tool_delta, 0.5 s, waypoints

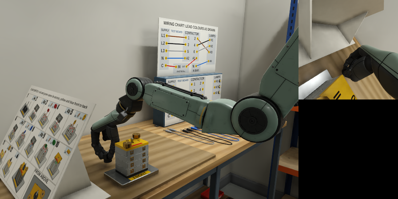R -138 339 779, 4 100 8, -92 0 39, 10, tips 18 44 148, 31 70 150, 8 75 150, -13 48 73. Base. Camera 399, 0 19 98, 100 -2 0

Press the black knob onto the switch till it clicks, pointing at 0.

R501500494500500500490t503517494i498490497m499489495r500502496 B500500500
